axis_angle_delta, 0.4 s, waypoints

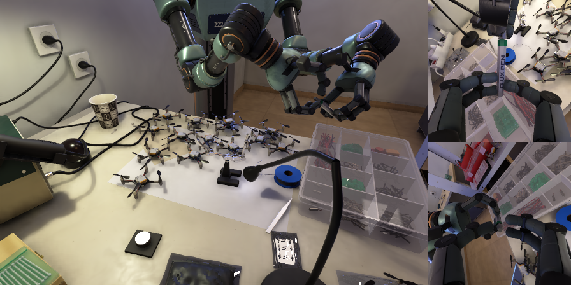R 639 -42 915, 34 71 -62, 25 -70 -67, 18, tips 0 -18 130, 12 17 130, -12 17 130. L 651 3 868, 32 -70 -64, -92 -6 -40, 6, tips 0 13 128, 12 -10 131, -12 -10 129. Camera 1019 -450 1134, -78 31 -55, 37 93 -1

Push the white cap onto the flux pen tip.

right position: -0.2 -2.3 0.0; rotation: 0.33 0.53 0.78 1.6; gripper: 1.8; thumb: 0.0 -0.1 0.0; index: 0.0 0.0 0.0; middle: 0.0 0.0 0.0
left position: 0.0 0.0 0.0; gripper: 0.0; thumb: 0.0 -1.4 -0.9; index: 0.0 1.1 -0.6; middle: 0.0 1.3 -0.9
